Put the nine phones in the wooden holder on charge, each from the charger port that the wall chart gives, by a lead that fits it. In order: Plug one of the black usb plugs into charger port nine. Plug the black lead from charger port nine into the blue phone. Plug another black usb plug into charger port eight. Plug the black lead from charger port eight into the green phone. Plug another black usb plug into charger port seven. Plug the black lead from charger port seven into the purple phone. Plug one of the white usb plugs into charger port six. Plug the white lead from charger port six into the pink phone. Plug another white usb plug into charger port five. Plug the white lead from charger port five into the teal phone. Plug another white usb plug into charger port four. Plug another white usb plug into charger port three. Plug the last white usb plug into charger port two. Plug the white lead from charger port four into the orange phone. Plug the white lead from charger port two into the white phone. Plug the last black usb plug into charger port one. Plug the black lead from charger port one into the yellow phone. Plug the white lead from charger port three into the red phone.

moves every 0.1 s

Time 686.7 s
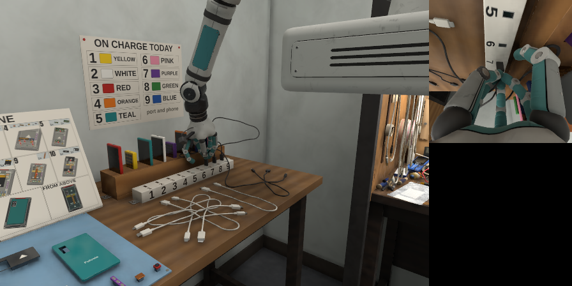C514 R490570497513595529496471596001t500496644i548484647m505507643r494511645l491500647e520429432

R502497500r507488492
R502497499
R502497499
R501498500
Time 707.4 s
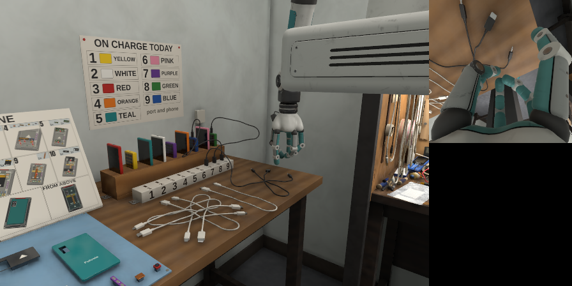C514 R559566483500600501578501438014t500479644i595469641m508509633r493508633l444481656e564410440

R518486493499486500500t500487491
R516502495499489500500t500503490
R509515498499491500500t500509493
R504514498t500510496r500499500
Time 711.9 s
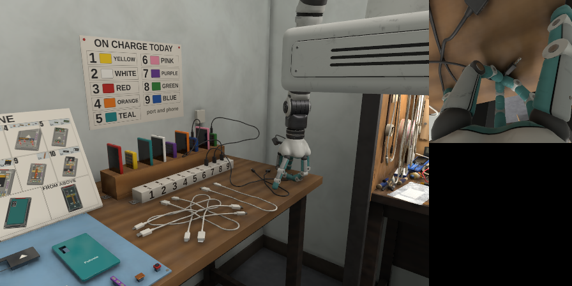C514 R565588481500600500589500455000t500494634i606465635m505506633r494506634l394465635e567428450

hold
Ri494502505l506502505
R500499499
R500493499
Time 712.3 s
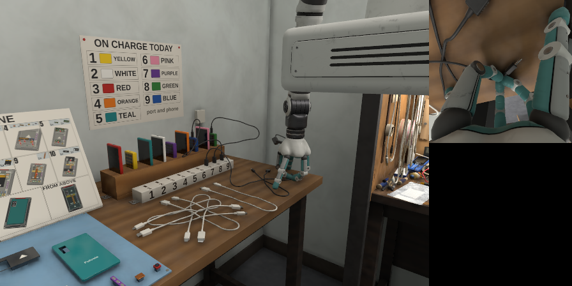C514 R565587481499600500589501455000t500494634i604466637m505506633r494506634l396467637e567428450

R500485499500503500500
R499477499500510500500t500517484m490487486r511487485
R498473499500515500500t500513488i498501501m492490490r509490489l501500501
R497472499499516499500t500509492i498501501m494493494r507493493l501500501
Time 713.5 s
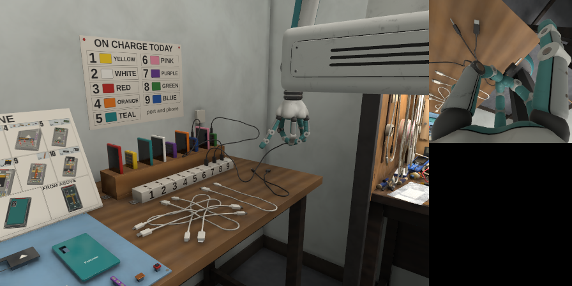C514 R561555482500600501544501410000t500494634i592470644m505506634r494506634l405469643e566403436

R498478500499513500500t500513488i497501501m492490490r508490489
R499488500499507500500t500512489i497501501r508490490
Rt500510492m494493493r507492492
hold
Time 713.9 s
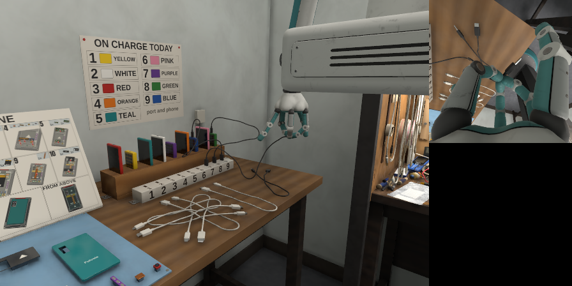C514 R561551482500600500536500407000t500494634i589471645m505506634r494507634l405469643e566400433

hold
hold
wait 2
R502500498501505502500
R503501498500511504500
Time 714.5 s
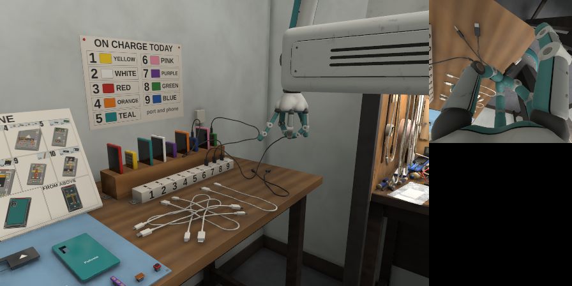C514 R561551482499600500534500406000t500494634i589471645m505506634r494507634l405469643e567400433

R504502497500515505500
R504503497500517505500
R504504497500517505500
R504503497500518505500
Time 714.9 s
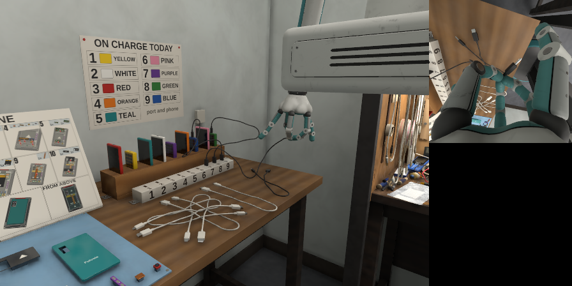C514 R562553482492600501510502401000t500494634i589471645m505506634r494507634l405469643e570400433

R504503496500518505500
R504503496499518505500
R504503497499518505500
R504503497500518505500
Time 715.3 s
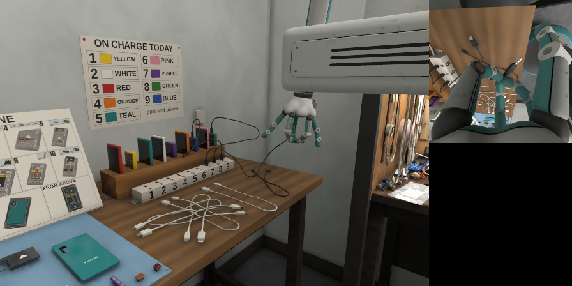C514 R563554481485599503483501401000t500494634i589471645m505506634r494507634l405469643e573401434

R503503497500517504500
R503503496499517504500
R503503497499518504500
R504504497499518503500
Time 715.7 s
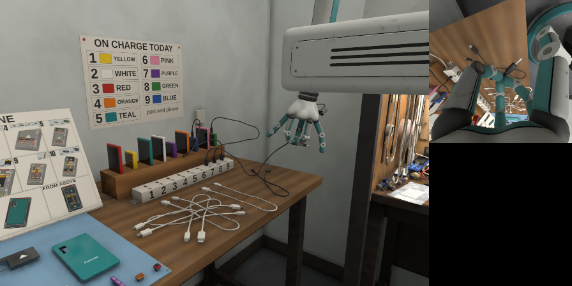C514 R564556480480598507458498409000t500494634i589471645m505506634r494507634l405469643e576401435

R504504496499518503500
R504503496499518503500
R504503496499518503500
R503504497499518503500t500511490m493491492r507491491l495498497
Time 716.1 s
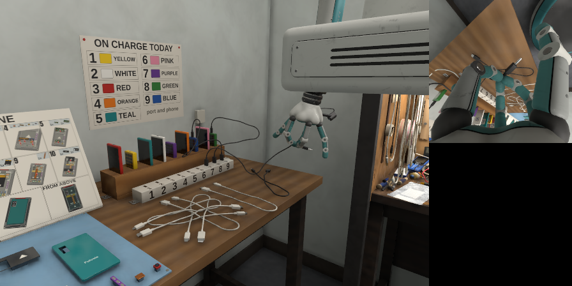C514 R566558479478597511435494424000t500494634i589471645m505506634r495507634l405469643e578402435

R503504496499518502500m493492492
R503504496499518502500
R504503496499518502500t500513488m492490490r508490489
R504503497498518501500t500512489m492491491r508490490
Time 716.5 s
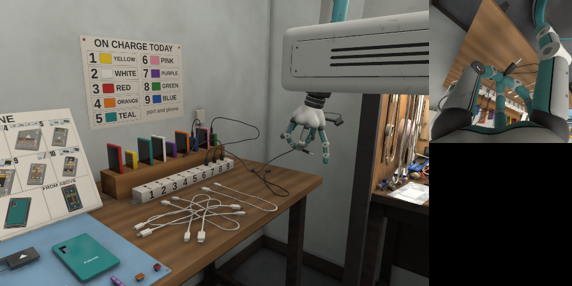C514 R567560478479597515418490444000t500494634i589471645m505506634r495507634l402468641e578403436

R503504497498518501500t500511491m493492493r507492492l499500499
R503504496499518501500t500512489m492491491r508490490
R503503497499515501500t500511490m493491492r507491491
R502502498499511501500t500512489m492491491r508490490
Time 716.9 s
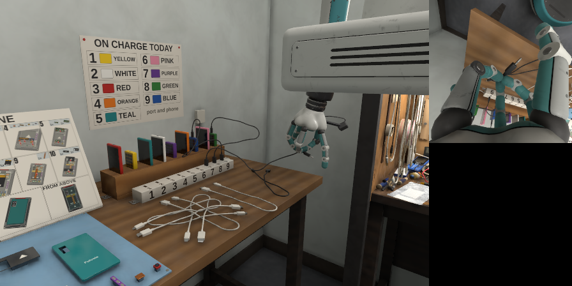C514 R569562477481597518406488467000t500494634i589471645m505506634r495507634l404469643e578404436

R501501499499506500500t500511490m493492492r507491491
R501500499500502500500t500510492m494493493r506492493
hold
hold
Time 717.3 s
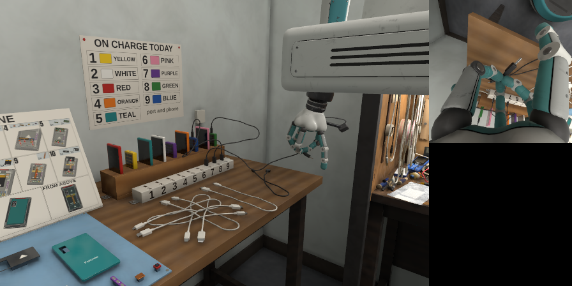C514 R569562477482597518405487473000t500494634i589471645m505506634r495507634l405469643e578404437

hold
hold
hold
R499499499500494499500
R498500499501488498500r506492492
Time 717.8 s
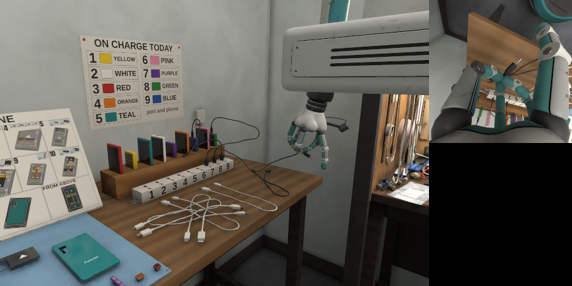C514 R569562476482597517406488469000t500494634i589471645m505506634r495507634l405469643e578404437

R498501500501485497500
R498502500501484497500t500511490m493492492r507491491
R498502500501483497500
R498501499501482496500
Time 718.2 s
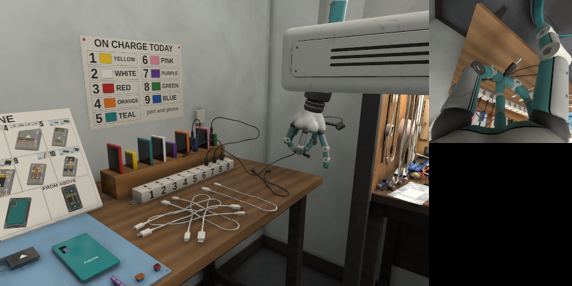C514 R568563477482597515415492448000t500494634i589471645m505506634r495507634l405469643e577405437

R498501500501482496500t500513488m492490490r508490489
R497501500501483497500t500514487m491489489r509488488
R498501500501483497500t500516485m490488487r510487487
R498501500501483496500t500517483m489487486r511486485
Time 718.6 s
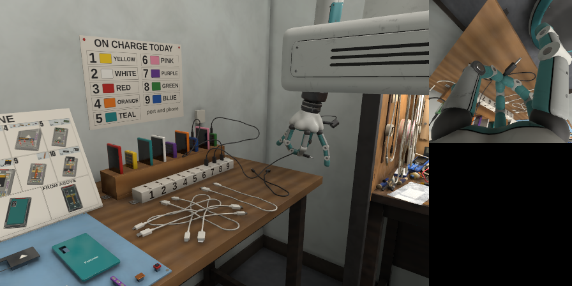C514 R567564477484598511431497427000t500494634i589471645m505506634r495506634l405469643e576406438

R498501500501486497500t500518482m489486485
R498500499501489498500t500516484m490487487r510487486
R500500499t500515486m491489488r509488487
Rt500511490i498500501m493492492r507491491l497499498
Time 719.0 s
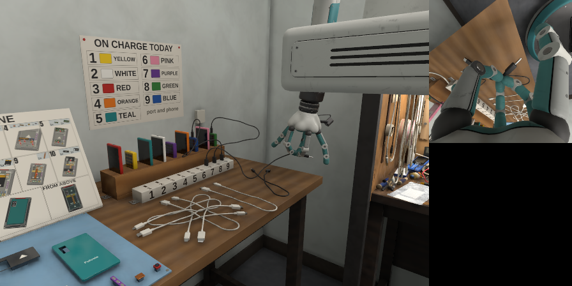C514 R566565477486598510444500417000t500494634i589471645m505506634r495506634l405469643e575406439

R501499499500500500500t500510492m494493493r506492493
Ri499500500l496498497
R500499499i501500500
hold
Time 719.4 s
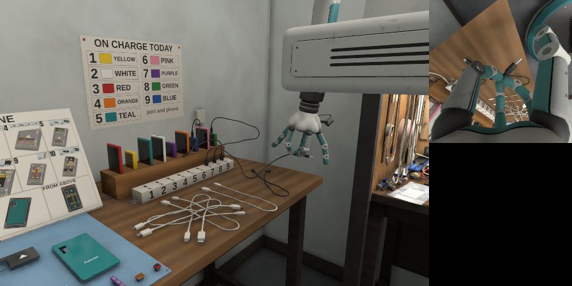C514 R566565477486598510444500417000t500494635i588471645m505506634r494507634l405469643e575406439

hold
R501500499500505501500
R502501498499511502500l495499497
R503502498499515503500
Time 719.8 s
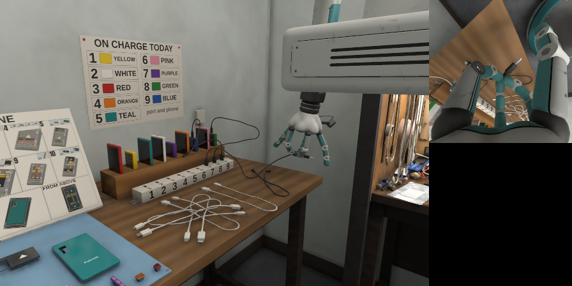C514 R567565477485598510436498423000t500494635i589471645m505506634r495507634l404469643e575407439

R502502498499516503500
R502503498499517503500
R503502498499517503500
R503502499499517503500
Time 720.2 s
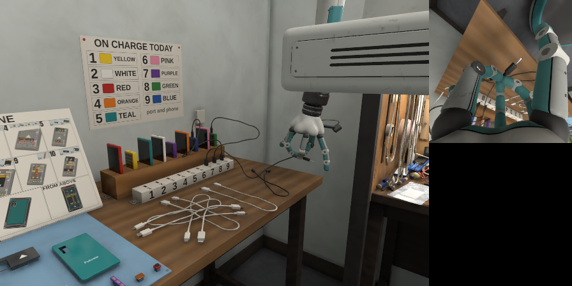C514 R568567477483598513419494442000t500494635i589471645m505506634r495507634l400468640e577408439

R503502499499517503500
R503503498498517502500
R502502498498516502500
R502502498499513502500
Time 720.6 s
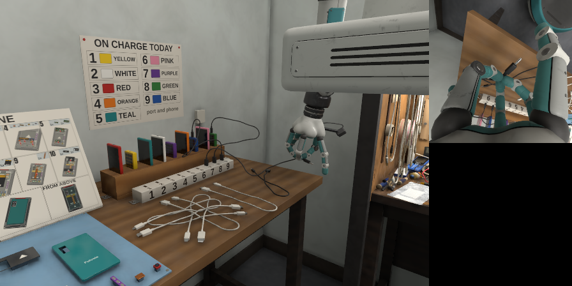C514 R569568477483598515407490464000t500494635i589471645m505506634r495507634l400468640e578409440

R502501498499510502500
R501500499500506501500
hold
hold
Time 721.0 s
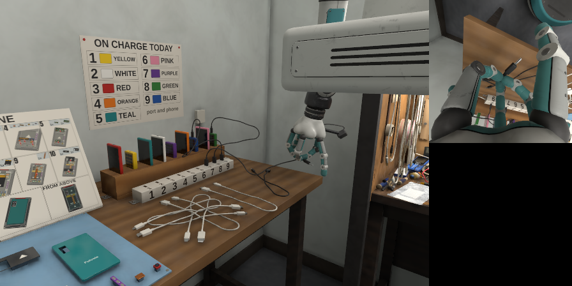C514 R569568477483597516405489470000t500494635i588471646m505506634r495507634l400468640e578409440

hold
Ri498501500
hold
Ri498501500l514504508
Ri496501500
Ri496501501l514505508
Ri495501501l515505507
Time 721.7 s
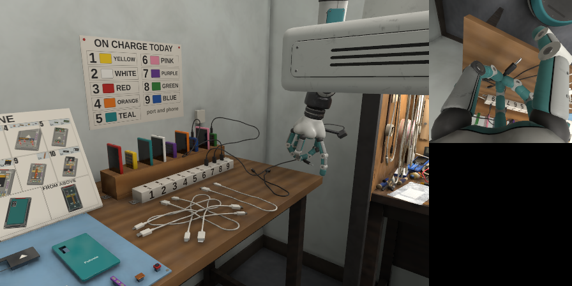C514 R569568477483597516405489470000t500494635i584473646m505506634r495507634l412471647e578409440

Ri496501501l515505506
Rl515505505
Rl516505505
Rl516505503
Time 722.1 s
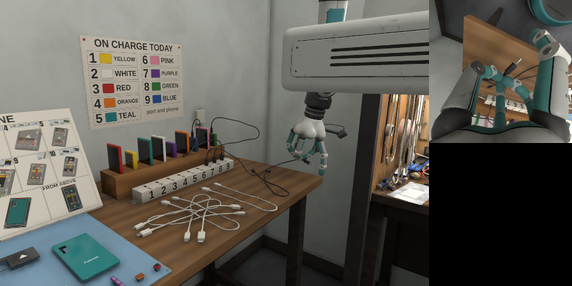C514 R569568477483597516405489470000t500494635i580474647m505506634r495507634l429477654e578409440

Rl516505503
Rl511503502
R500500499500501500500t500503497i524492489m498498498r503497497l481494495
R501500499499506501500t500506495i530490485m496496496r504495496l443481473
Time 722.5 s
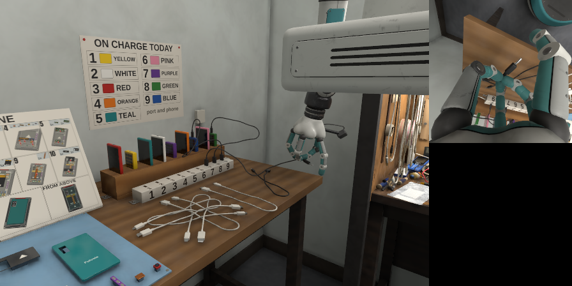C514 R569569477483597516405489471000t500493635i583473646m506506634r495507634l444482657e578409440

R502500500499512501500t500509492i521493490m494494494r506493493l448483476
R502500501500516501500t500510491i501500500m494493493r507492492l468490483
R501501500500517502500i494502504l490497494
R502500500499517502500t500511490i494502504m493491492r508490491l499500499
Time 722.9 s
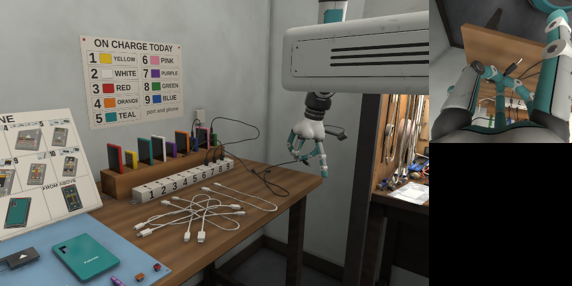C514 R570569477485597518401486491000t500494634i601467639m506506634r495507634l398467639e578409441

R502500501499517502500t500511491i493502504r507491492l501500501
R502500502499518502500t500511490i493502504m493492492r507491491l503501502
R502501501499517501500t500513488i493502504m492491490r508490489l505501503
R501500501500514501500t500515486i494502503m491489489r509488488l503501502
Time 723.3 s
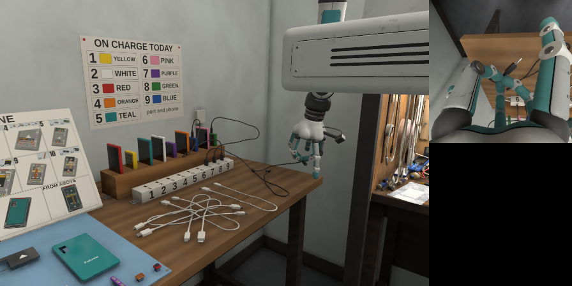C514 R571570478487597520403484517000t500494634i594469643m506506634r495506634l401468640e577410441

R501500500500511501500t500514488i495502503m491490490r509489489l503501502
R501499500500506501500t500510491i495502502m494493493r506492492l504501502
Rt500510492i497501501r506492493l503501501
Ri499500500
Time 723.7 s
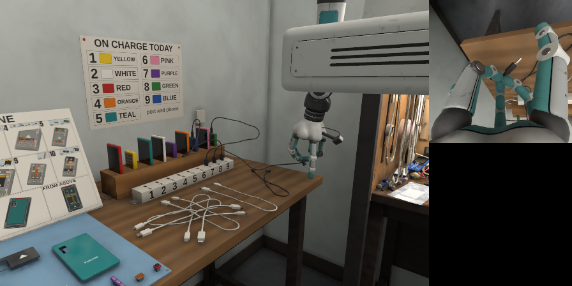C514 R571570478488597521405483527000t500494634i588471646m506506634r495506634l406469643e577410441

Rl502501501
Rl504502502
Rl505502502
hold
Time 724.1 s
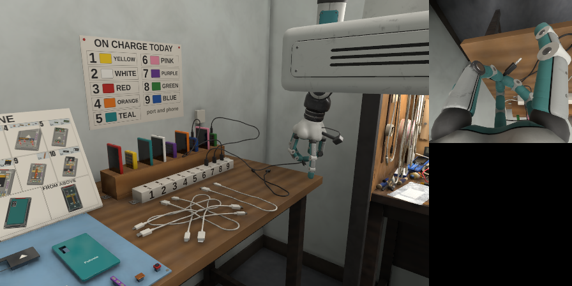C514 R571570478488597521405483527000t500493635i588471645m506506634r495506634l411471645e577410441

hold
hold
Ri496501501r495508506l505501501
Rr493510507l515505505
Rr493510507l515505505
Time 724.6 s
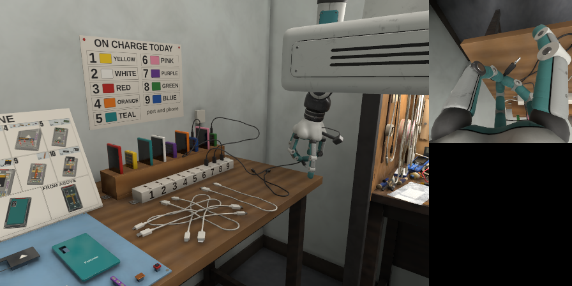C514 R571570478488597521405483527003t500494634i585472646m505507634r492511638l416473646e577410441

Ri496502500r495507505l515505504
Rr497505504l514505503
Ri496502500r498504504l513504503
Rr498503503l511504502
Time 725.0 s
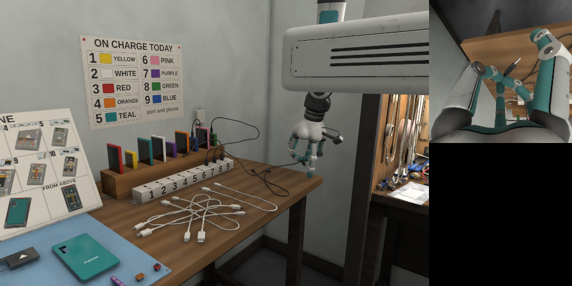C514 R571570478488597521405483527009t500495634i581474646m505507634r486519644l435479651e577410441

Rr498503503l510503502
Rl511503502
Rl510503502
Rl511503501
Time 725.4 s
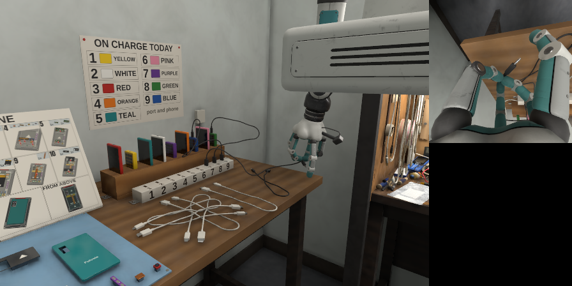C514 R571570478488597521405483527011t500495634i580474646m505507634r485521647l447482654e577410441

Rl511504500
Rl512504500
Rl511504500
Rl510503500
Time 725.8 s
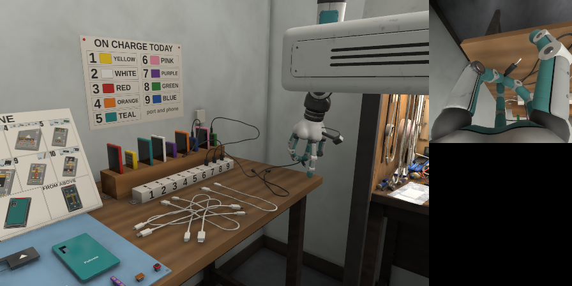C514 R571570478488597521405483527011t500496633i580474646m505508634r484522647l459487654e577410441

Rl510503499
Rl511504499
Rl511504499
Rr501498500l510503498
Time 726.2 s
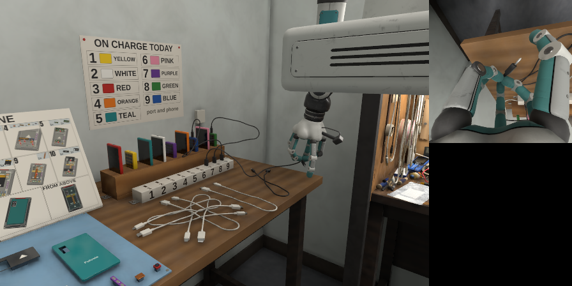C514 R571570478488597521405483527011t500495634i580474646m505508634r484522647l471491653e577410441

Rr504495500l511503498
Rl511504497
Rr504495500l510503497
Rr504495500l511504496
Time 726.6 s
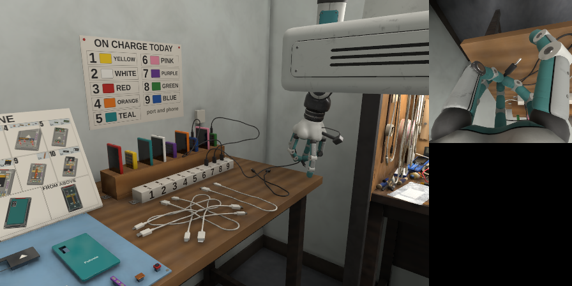C514 R571570478488597521405483527007t500496634i580474646m505508634r488517647l483494650e577410441

Rr504494500l510503496
Rr504494500l508503497
Rr504494500
Rr503495499
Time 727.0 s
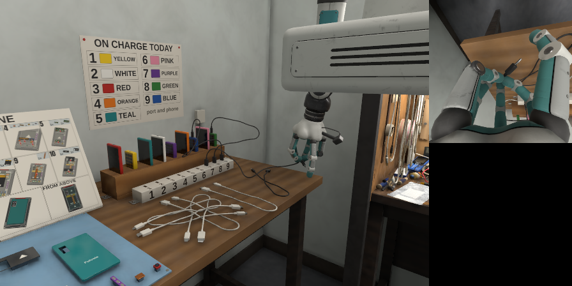C514 R571570478488597521405483527002t500496633i580474646m505508634r492512648l489496648e577410441

hold
Rt500507493
hold
hold
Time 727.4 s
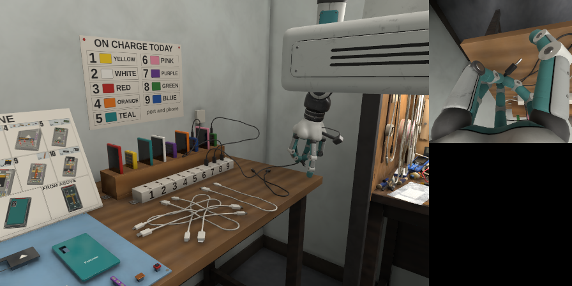C514 R571570478488597521405483527002t500497633i580474646m505508634r492511648l489496648e577410441

hold
hold
hold
hold
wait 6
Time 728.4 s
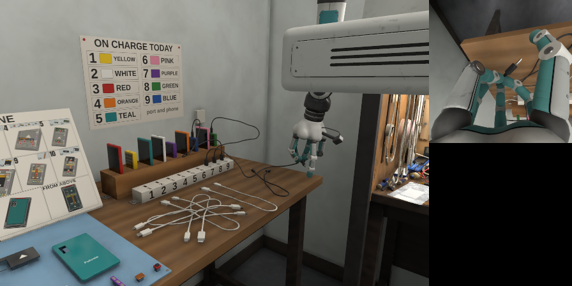C514 R571570478488597521405483527002t500497633i580474646m505508634r492511648l489496648e577410441

hold
hold
Rt500505498i495502500m503505504
Rt500501505i485505503m506508504
Ri485505503
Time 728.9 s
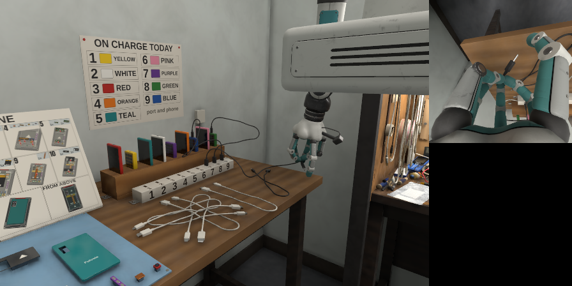C514 R571570478488597521405483527004t500499635i572477648m509512637r493511648l490496648e577410441

Rt500497507i492502503m504505505
Rt500493508i493502503m496495500
Rt500491508i493502503m496495500
Rt500491508i491503502m496495500
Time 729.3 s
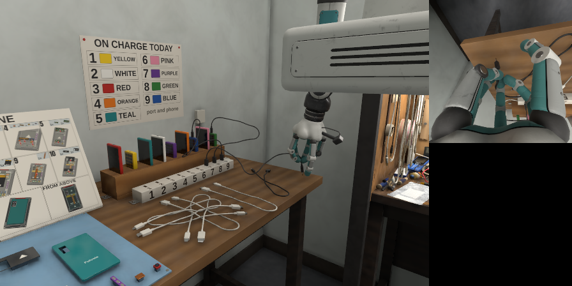C514 R571570478488597521405483527005t500494642i562480651m507511639r493510647l488495649e577410441

Ri490503502m496494500l504502498
Rt500496503i489503501m496494500
Rt500497502i490503501
Ri490503501m498497501
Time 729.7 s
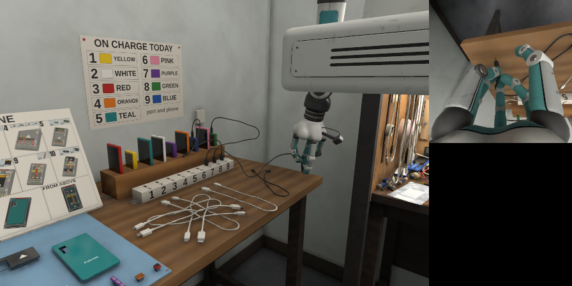C514 R571570478488597521405483527004t500490646i551483653m505505639r493509647l488496649e577410441

Ri490503501m499499502
Ri490503500m500501502
Ri489504500m500502503
Ri489504499m501503503
